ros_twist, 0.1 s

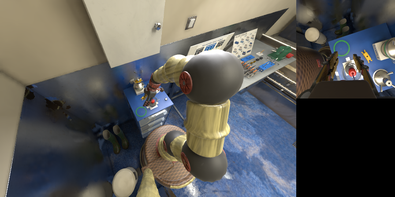R 413 -7 141, 8 28 -96, 96 -28 0, 55. Camera 34 160 854, 47 -24 -85, -45 -89 0

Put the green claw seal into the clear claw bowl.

twist: {linear: {x: -0.021, y: 0.125, z: -0.174}, angular: {x: -0.61, y: 0.16, z: -0.03}}
gripper: {position: 0.091}
